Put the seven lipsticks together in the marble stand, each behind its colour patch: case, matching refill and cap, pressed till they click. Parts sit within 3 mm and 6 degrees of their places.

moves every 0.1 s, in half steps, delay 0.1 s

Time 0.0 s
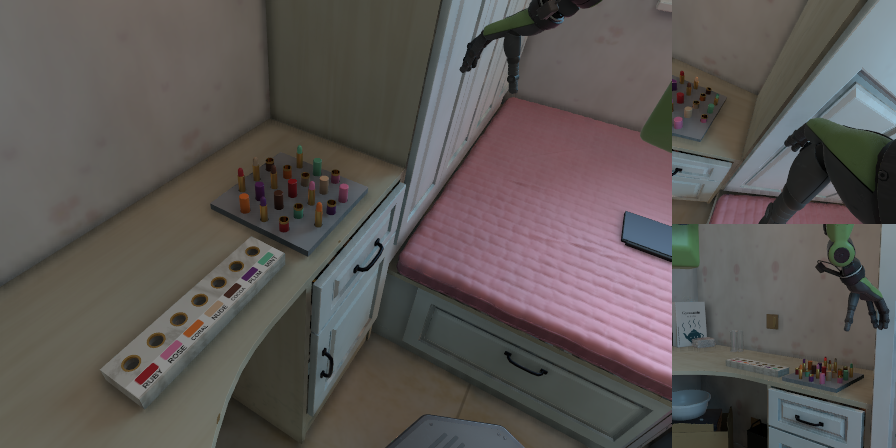C541 R584579462500600500438500579096t515488623i521606624m504606625r487607622e633466431

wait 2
Ri501500500r500489501
Ri502500500m501500500r500458494
Ri502500500m502500500r502437467
Rm502500500r503449447
Rr502478457
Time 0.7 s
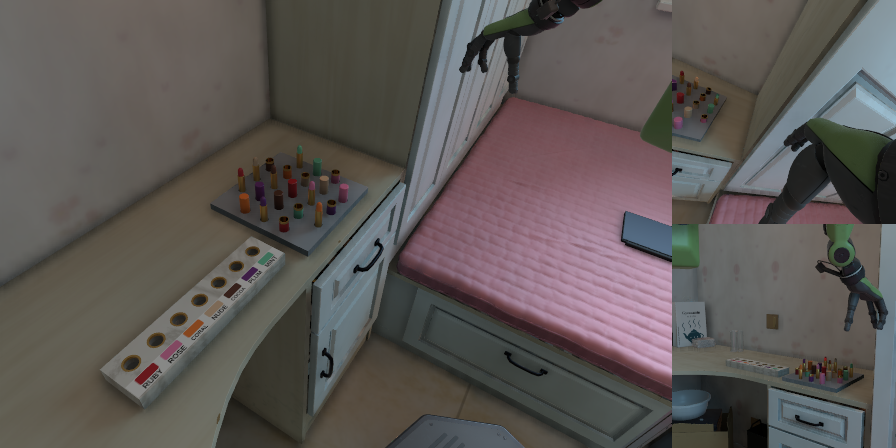C541 R584579462500600500438500579096t515488623i523605624m505606625r488563614e633466431

Rr501496479
Rr500499493
Rt500501500i501498501m500499500r500500495
R506502497502498498500t500509501i500488501m500491500
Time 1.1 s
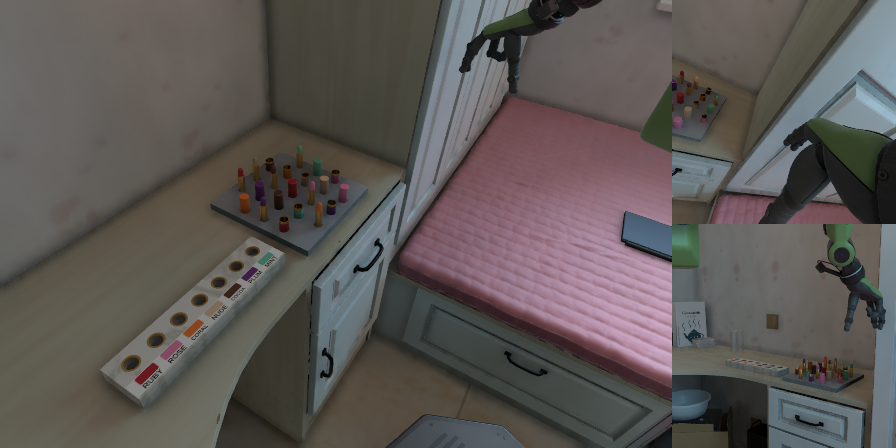C541 R584579462500600500438500579096t515488623i523606624m506606625r490539570e633466431

R515506492506496497500t500511501i500486501m500488500
R532510485508496497500t500514501i500488500m500488500
R549514477510498499500t500512500i500490499m500488500
R557510478505506511500t500513500i500489500m500488500
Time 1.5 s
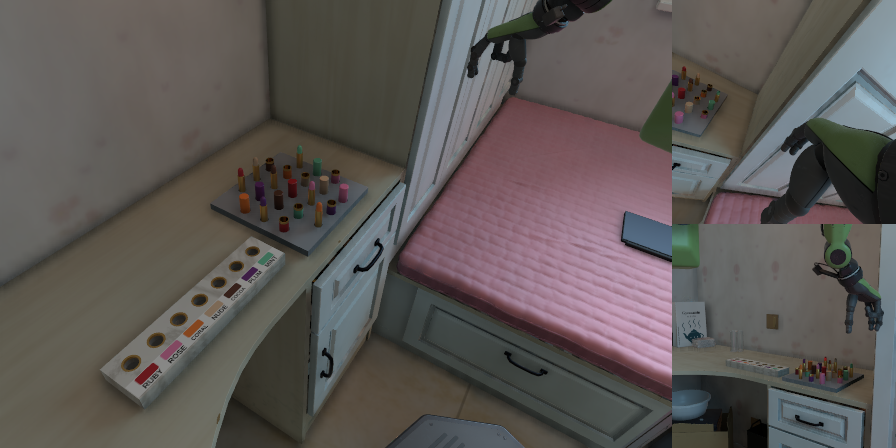C541 R587580460502600504437498577079t515499624i523591626m506595625r490540566e637468431

R552504482495518528500t500513500i500488500m500488500
R540500486491528541500t500513500i500488500m500488500
R525502491491534549500t500511500i500488500m500488500
R513504493493538549500t500509500i500490500m500488500
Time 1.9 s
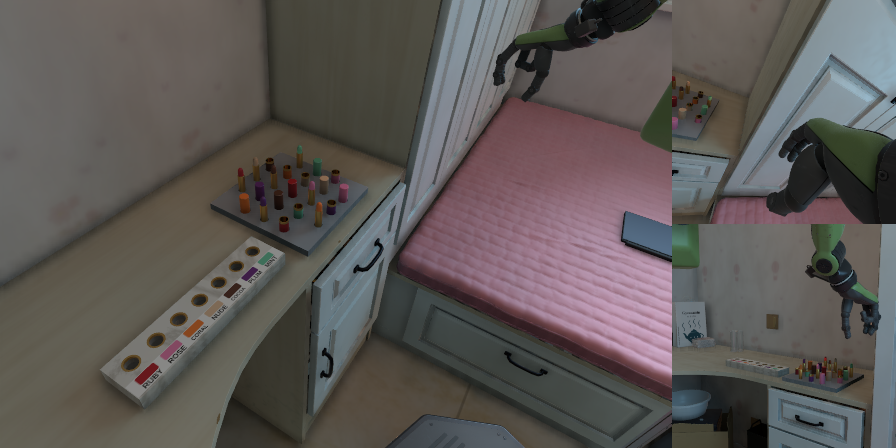C541 R597581457485599504447489584048t515515624i523577625m506580625r490540566e666483422

R505508494495540548500t500508500i500495500m500495500
R502516496499542542500t500503500i500497500m500495500
R502526498502544532500t500503500
R504534496502548516500t500503499i500497499m500497499
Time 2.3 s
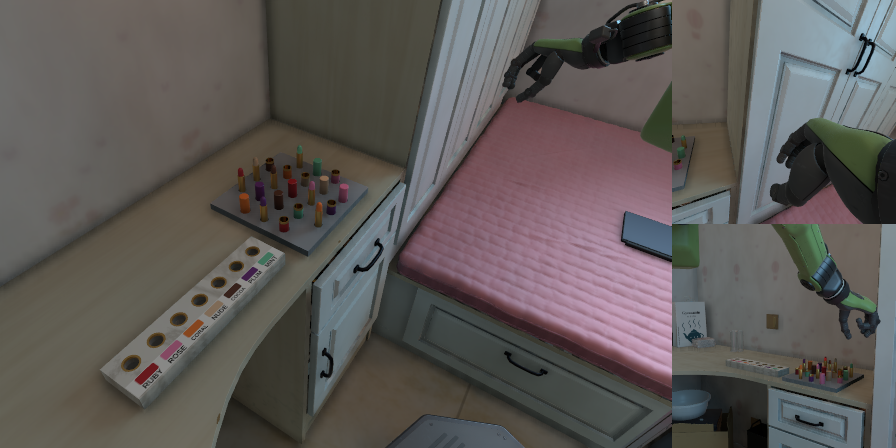C541 R598582456455589509478479595029t515525624i523568625m506570625r490540566e687512403

R507538495500550500500t501510498i500494499m500494498r500500497
R507538493496546485500t500503500i500499500m500498500r500500499
R509536493489540477500t500506499i500498500m500497500r500500498
R513532493481536470500t499495501i500503501m500503501r500500502
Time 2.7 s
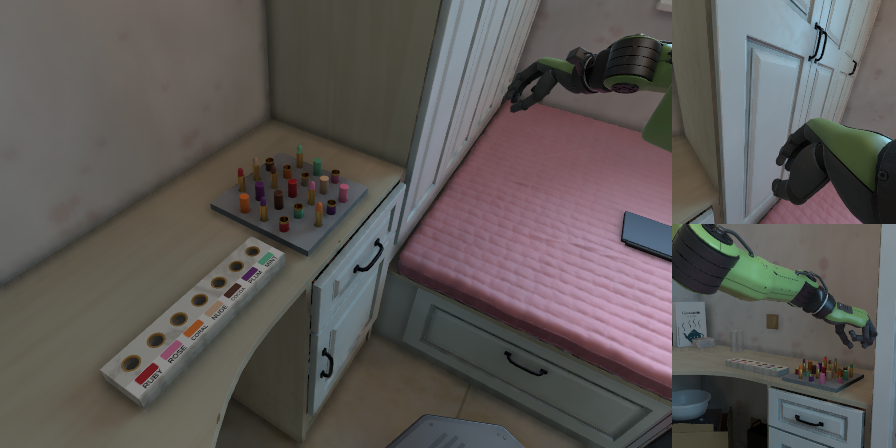C541 R600590456458588524511479597017t516531623i523564625m506564624r490540564e682546384

R517530494474532465500
R517526494470524464500t500495501
R517524496470516466500
R515518496473510473500
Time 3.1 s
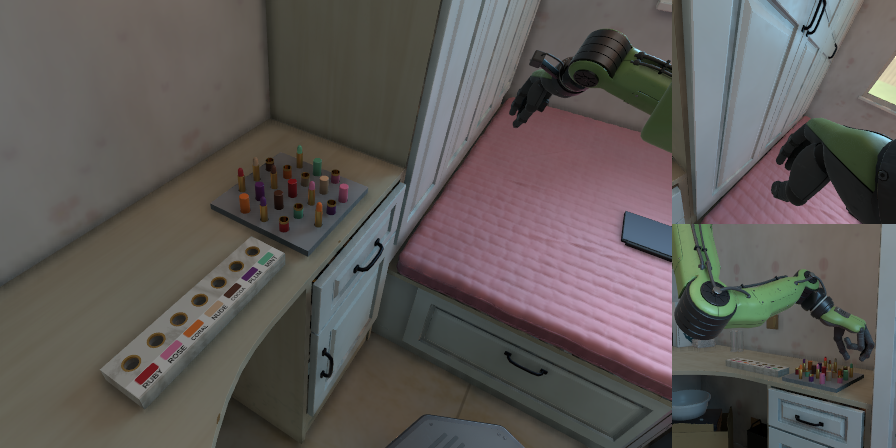C541 R604596454484598515529490595024t515527624i523566626m506567625r490540566e664565380

R512512497478506479500
R508506499487502489500
hold
hold
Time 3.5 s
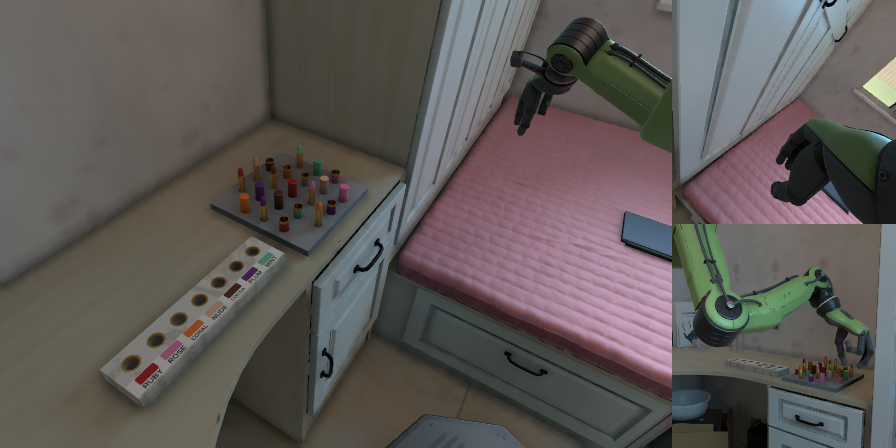C541 R606599453499600500533500594025t515527624i523566626m506567625r490540566e655569383

hold
R500498500500500500500
B500500501
B500500507
B499500517
B498500530
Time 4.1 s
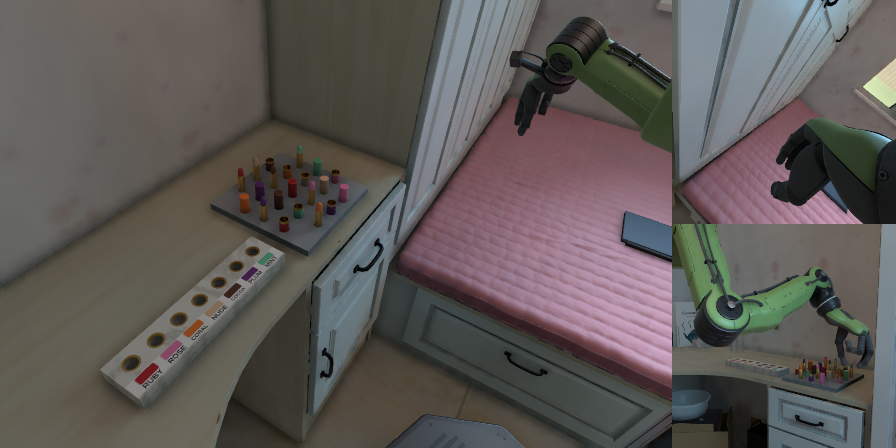C541 R606599453500600500533500595025t515527624i523566626m506567625r490540566e654569383

R498500500 B498500542
B498500552
B497500561
R498500500 B497500568
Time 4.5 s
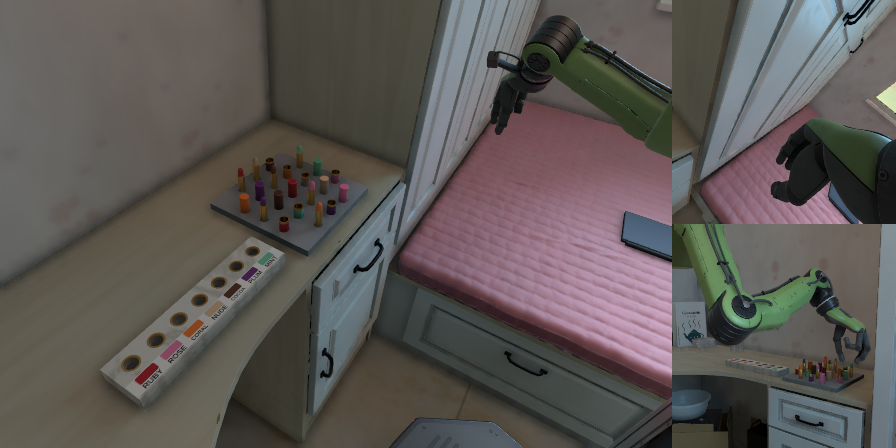C541 R591599452500600500522500598025t515527624i523566626m506567625r490540566e647569389

B496500575
B496500579
R498498500 B496500582
B496500582
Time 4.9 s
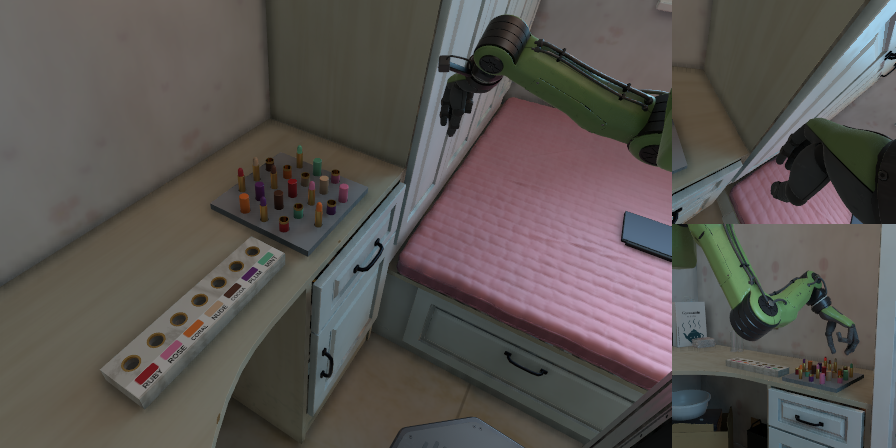C541 R563599447500600500501500600025t515527624i523566626m506567625r490540566e631569396

B496500581
B496500579
B497500574
B497500567
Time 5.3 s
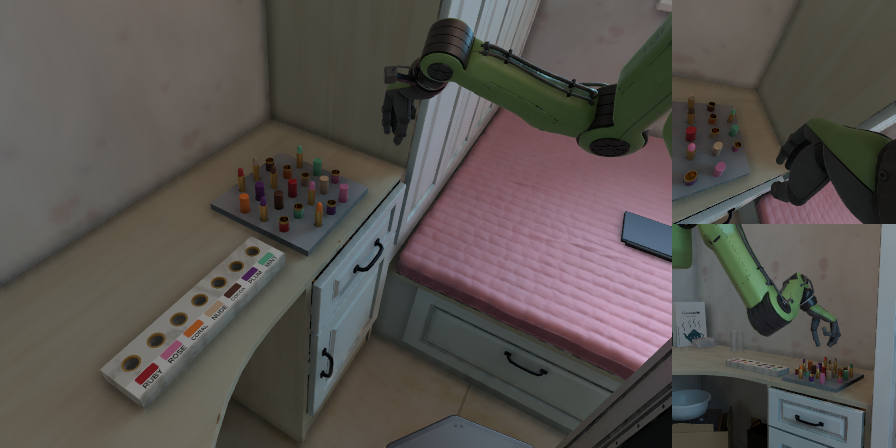C541 R534599434500600500478500598025t515527624i523566626m506567625r490540566e611569401

B497500559
B497500550
R502500500 B498500539
B499500527
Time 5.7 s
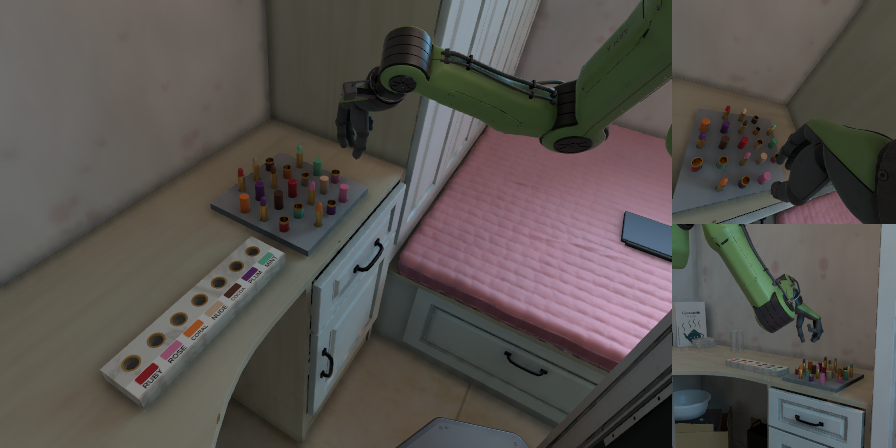C541 R514599420500600500461500592025t515527624i523566626m506567625r490540566e597569401

R502502500 B499500515
hold
R502500500
hold
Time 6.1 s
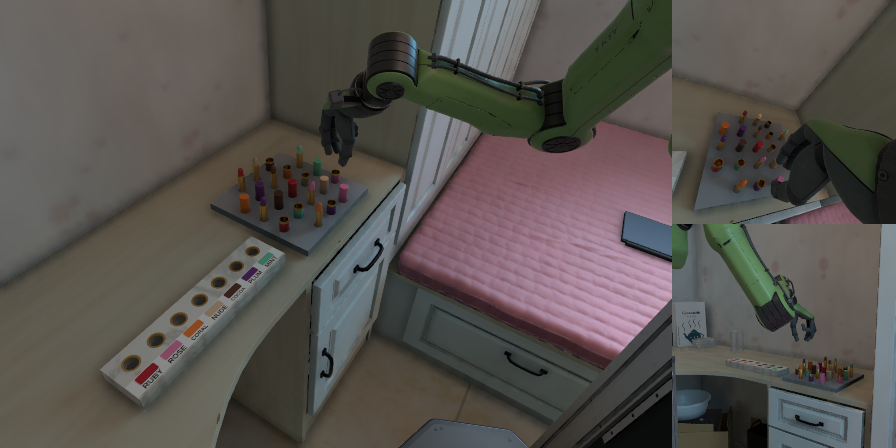C541 R509599415500600500456500590025t515527624i523566626m506567625r490540566e593569401

hold
hold
R500504500
R500516500e500516500
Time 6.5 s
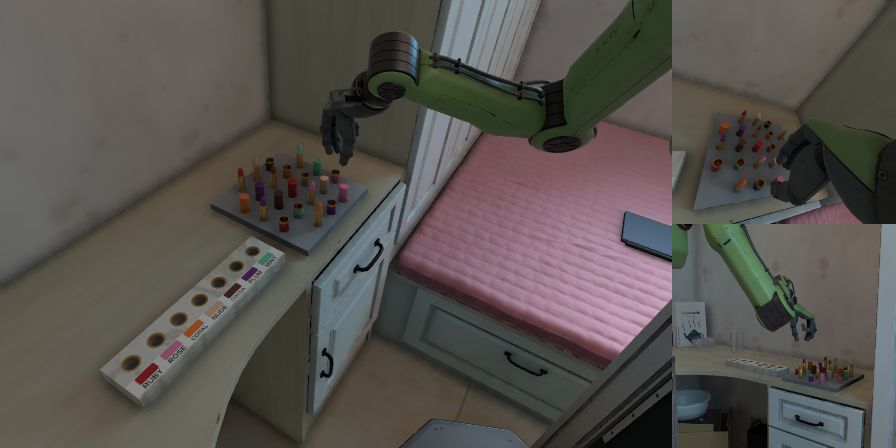C541 R509599416500600500456500590025t515527624i523566626m506567625r490540566e593569401

R500534500e500534500
R500546500e500546500
R498546500e500546500
R500540498e498544500
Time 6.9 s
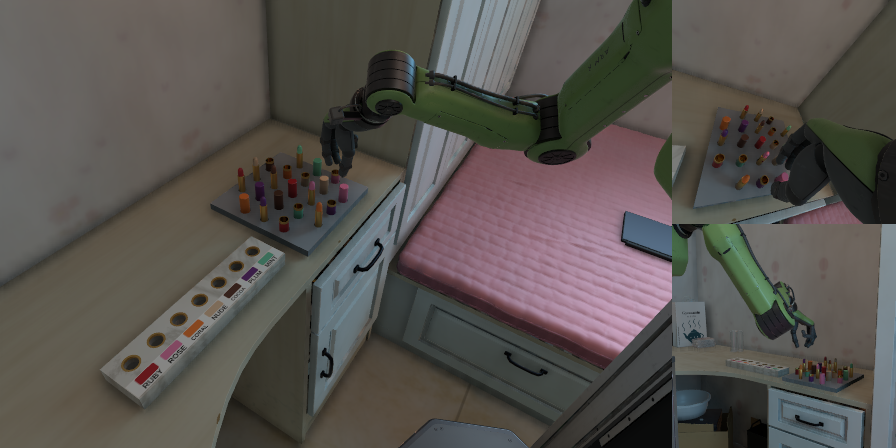C541 R510607416500600500456500590025t515527624i523566626m506567625r490540566e593574401

R498524498e498530500
hold
hold
hold
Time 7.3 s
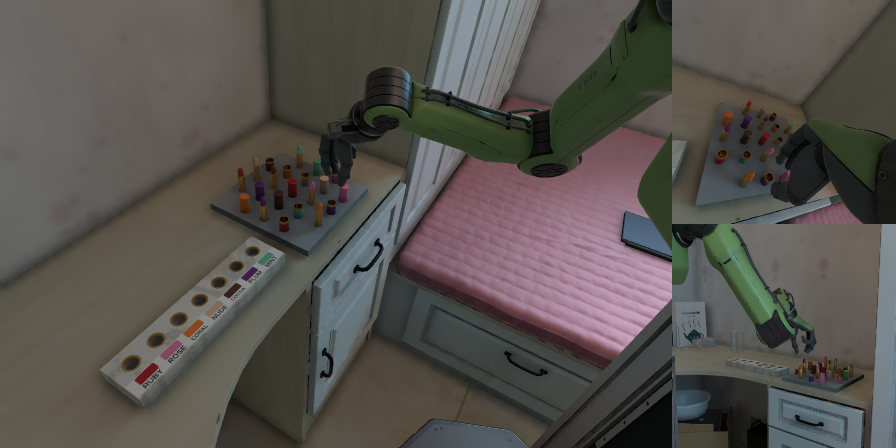C541 R509611416500600500456500590025t515527624i523566626m506567625r490540566e593581401

hold
R502494518500514500500
R503488543500532500500
R502490571500554498500
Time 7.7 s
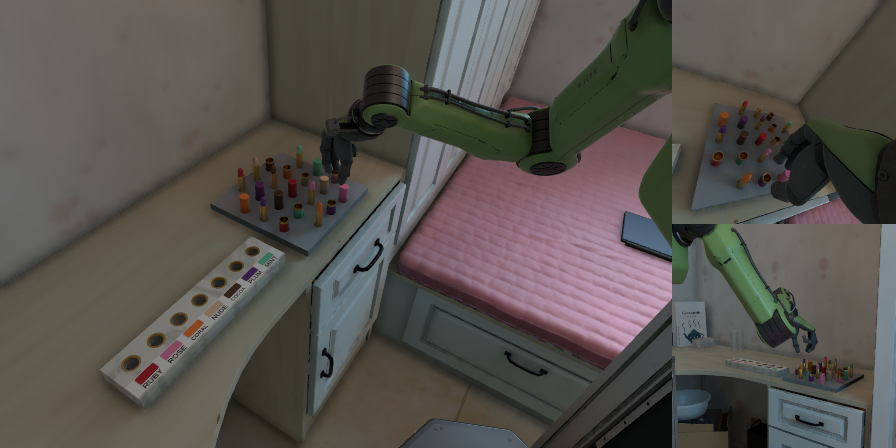C541 R510610418500600500462500593025t515527624i523566626m506567625r490540566e592580401

R504496593500572498500
R504502613500584500500
R507510619502586500500
R508534608502562500500
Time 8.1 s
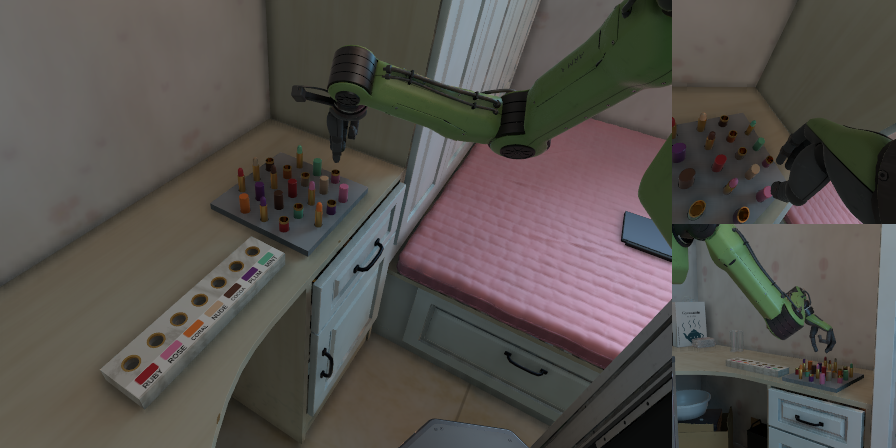C541 R510610438500600499514501599025t515527624i523566626m506567625r490540566e581576406

R509556585502530500500
R508562551502500500500
R505552525502482500500
R504530504
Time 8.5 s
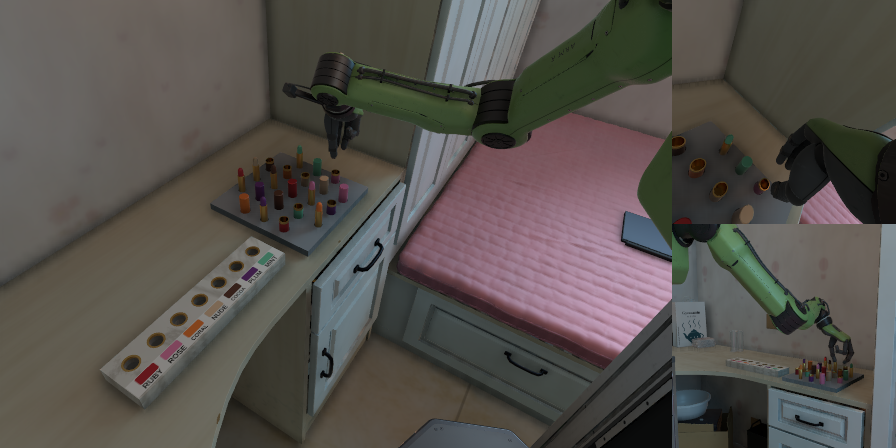C541 R510621453500600500531500595025t515527624i523566626m506567625r490540566e574573409

R502512500500492500500
hold
R500500500
R500502498500498500500
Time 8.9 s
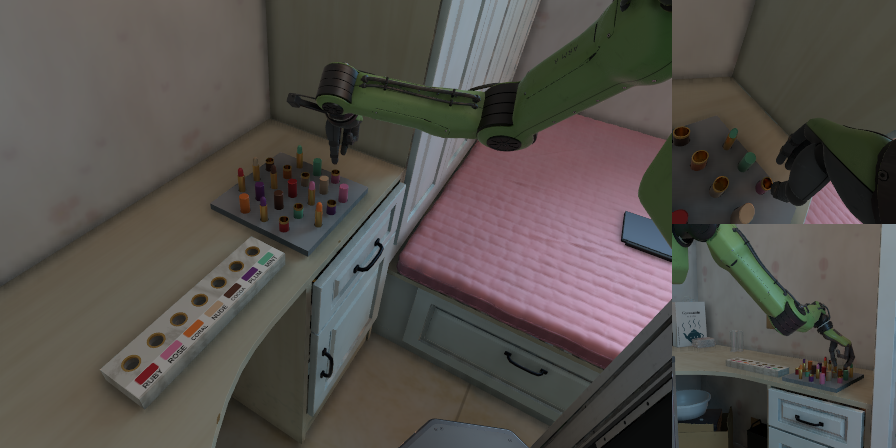C541 R511623453500600500525500597025t515527624i523566626m506567625r490540566e576574408

R500522498500484500500
R498546498500470500500t500505500i500495500m500496500
R500558498500462500500t500506500i500494500m500495500
R500556498500464502500i500494500m500495500
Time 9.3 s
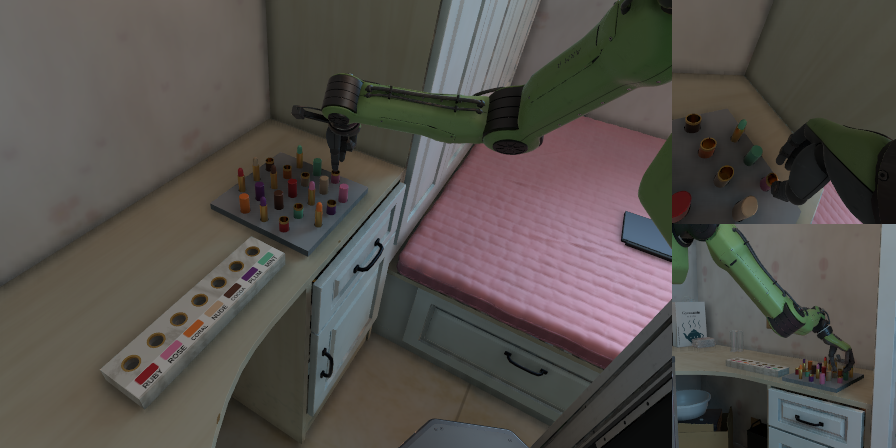C541 R511629453501600500512500599021t515529624i524564626m506565625r490540566e579575407

R500536500500478502500t500505500i500494500m500495500
R500516500500492500500t500499500i500498500m500495500
R498504500500498500500t500503499i500497499m500499499
Rt501509497i499496498m500498498r500500498
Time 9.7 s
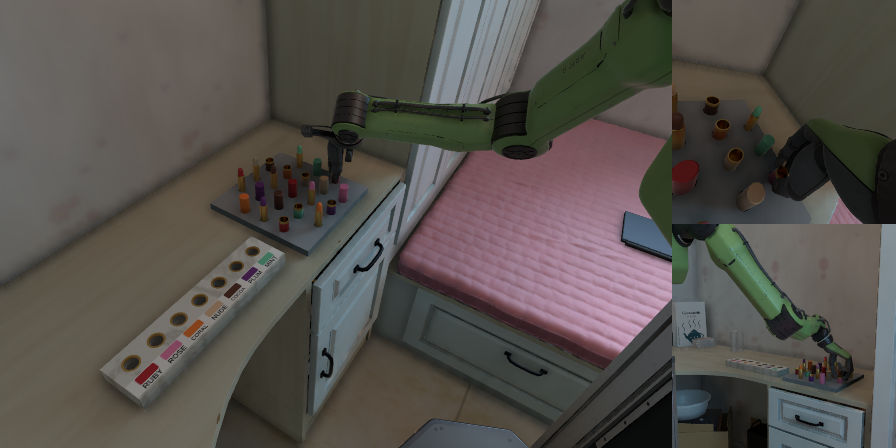C541 R511635453500600500498500600014t515531625i524560626m506560626r490540566e582576406

Rt501514496i499494498m500497498r500500497
Rt501514496i499494498m500495498
R500498500500502500500r500500497
R500480500500512500500r500500497
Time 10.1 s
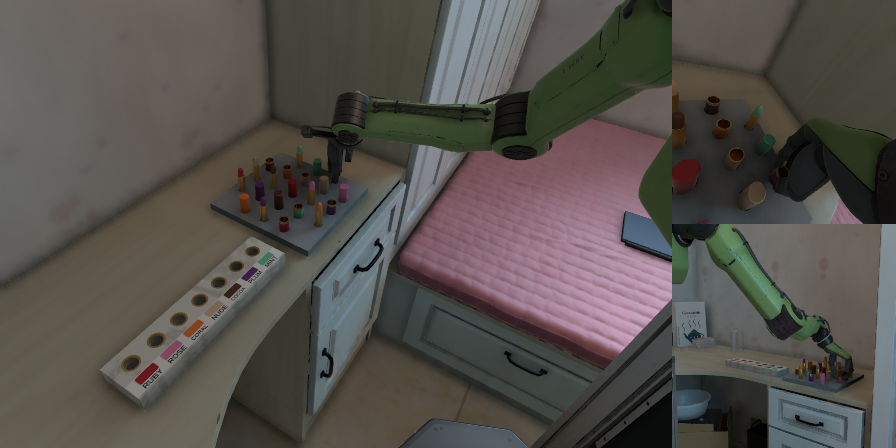C541 R510636453500600500498500600012t515533624i524559626m506561625r490540563e582576406

R498456496500522500500t501508498i499495498m500497499
R488430483500520500500r500500497
R478420465500508500500
R466432446500480500500t502510497i498494498m500495498r500501497
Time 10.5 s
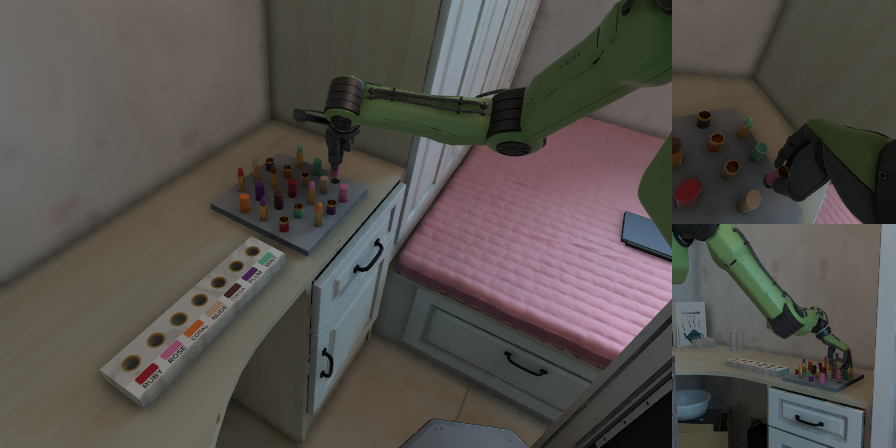C541 R509626450500600500510500600012t515533624i524559625m506561625r490540560e580575407

R458458429500452500500t502512496
R452482420500438500500r500501498
R449494416500434500500m500494498r500501498
R442500407498432500500i499493498
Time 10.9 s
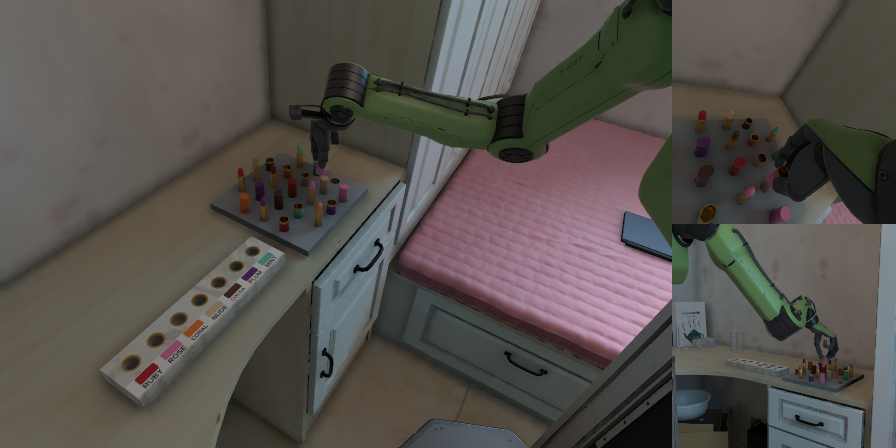C541 R501618436500600500476500597012t515533624i524559625m506561625r490541557e581577405

R437502396500432500500r500501499
R434500390500436500500
R432500388500438500500
R430502386500442500500
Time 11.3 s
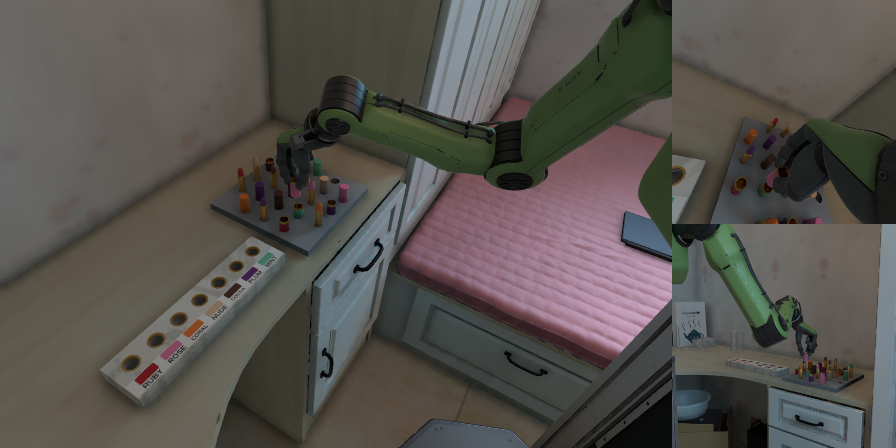C541 R488617415501600500435500576012t515533624i524559625m506561625r490543556e578583395

R428502385500446500500
R430502386498450502500
R430500386500452502500
R432500386500452500500
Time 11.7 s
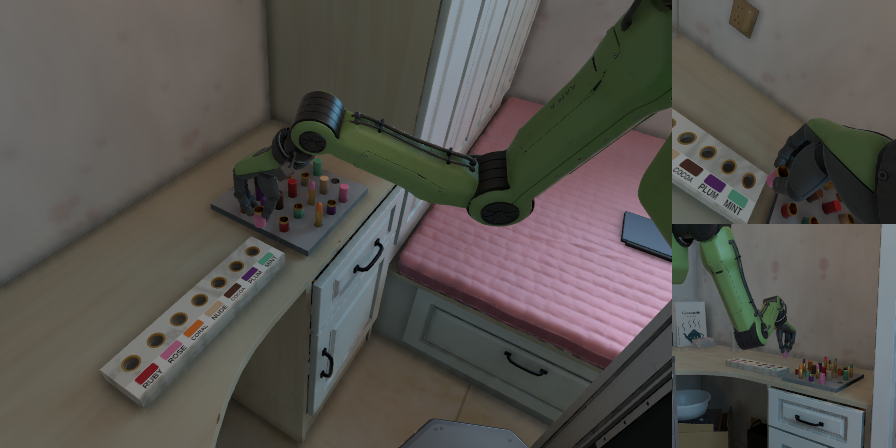C541 R474618392500600500411500546012t515533624i524559625m506561625r490543556e568588379

R432500386500454500500
R432500384498458500500
R432500386498460502500
R430500386500460502500
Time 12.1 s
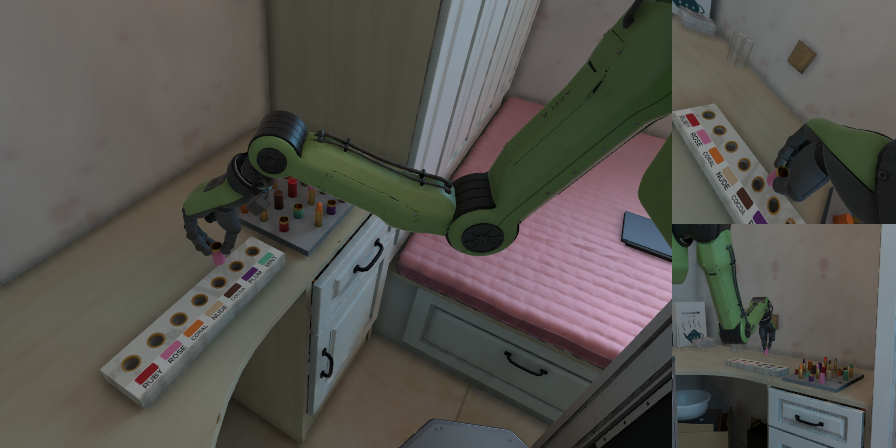C541 R460618369501600500401501515012t515533624i524559625m506561625r490543556e556587362

R434506388500462500500
R439520397500468500500
R449538412500474502500
R468548442500484502500
